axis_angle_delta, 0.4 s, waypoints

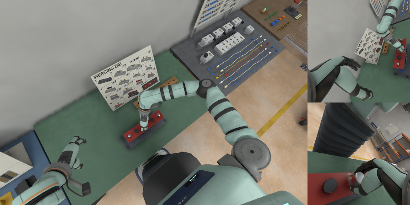R 382 -55 1001, 0 -1 -100, -69 72 -1, 26, tips 12 19 104, 21 58 105, 6 58 106. L 380 224 1290, 0 0 -100, -87 50 0, 66, tips 12 0 104, 20 -79 105, 5 -79 105. Base. Camera 244 64 1844, 24 -27 -93, -60 -80 8

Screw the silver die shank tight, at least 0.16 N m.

right position: -0.1 -0.2 0.0; rotation: 0.03 0.01 -1.00 4.4; gripper: 3.1; thumb: 0.0 -0.2 0.0; index: 0.0 0.3 0.0; middle: 0.0 0.3 0.0
left rotation: -0.87 0.49 0.02 0.2; gripper: 6.6; thumb: 0.0 0.0 0.0; index: 0.0 0.0 0.0; middle: 0.0 -0.1 0.0
base: 0.0 0.1 0.0
